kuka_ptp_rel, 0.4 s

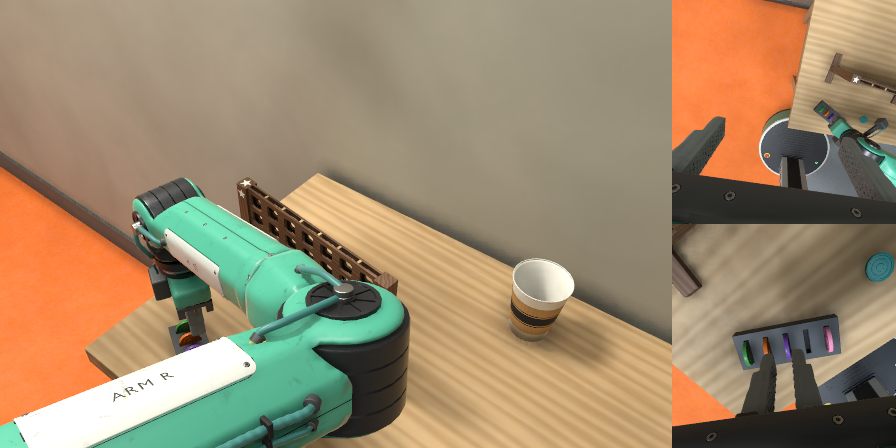R joints 79 18 -103 92 -102 74 -73, 554 -11 88, 0 1 -100, -50 -87 -1, 16. L joints 109 29 -85 68 -79 109 -138, 689 209 515, 0 0 -100, 0 -100 0, 110. Torso joints 721. Camera 213 -533 804, 59 46 -67, 62 -79 0

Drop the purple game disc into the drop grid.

R: PTP_REL {A1 -2.83, A2 -0.93, A3 -1.76, A4 -1.26, A5 -2.74, A6 -2.40, A7 -0.06}
